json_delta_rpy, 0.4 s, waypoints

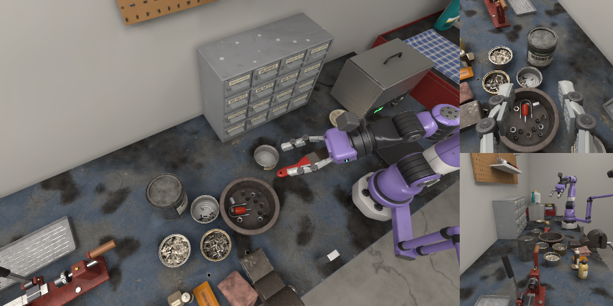R 336 125 317, 84 27 -48, 38 -91 15, 43. Camera 404 399 748, 11 -50 -86, -97 -26 2

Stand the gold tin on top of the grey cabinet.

{"arm": {"position": {"x": 51.0, "y": 83.3, "z": -80.0}, "rotation": {"roll": -2.6, "pitch": 9.9, "yaw": 10.6}, "grip": 0.33}}
